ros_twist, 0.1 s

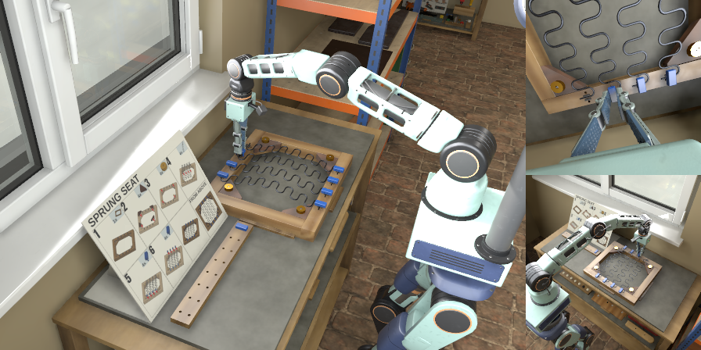R 690 -182 95, 0 0 -100, 0 100 0, 15. Base. Camera 115 1137 1070, 28 -75 -60, -92 -38 5

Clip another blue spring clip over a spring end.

twist: {linear: {x: 0.005, y: 0.002, z: -0.026}, angular: {x: 0.00, y: 0.00, z: 0.00}}
gripper: {position: 0.008}
cmd_vel: {linear: {x: 0.000, y: 0.000}, angular: {z: 0.00}}
